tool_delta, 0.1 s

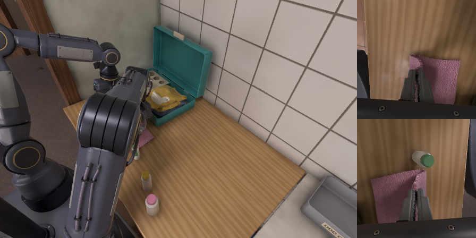R -154 582 511, -16 98 -13, -75 -21 -63, 4. L -278 583 661, -16 98 -14, 74 21 64, 4. Base. Camera 670, 2 71 71, 100 -3 0

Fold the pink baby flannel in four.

R501473509494500500501 L500526509506501500501 B500500500
